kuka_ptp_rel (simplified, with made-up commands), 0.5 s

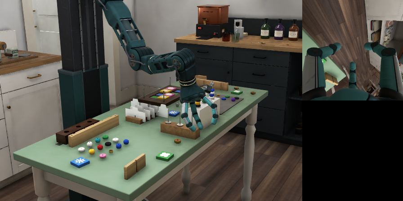R joints 15 39 67 19 -110 29, 651 -119 143, 50 -14 -85, 60 -66 46, 69, tips 0 -43 152, 37 21 152, -37 22 153. Torso joints 768. Base. Camera 1330 -1225 644, -61 74 -30, 77 63 -2

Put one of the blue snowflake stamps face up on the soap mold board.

PTP_REL {A1 18.19, A2 -1.63, A3 -3.06, A4 12.11, A5 0.15, A6 22.09}
GRIP(69.7)
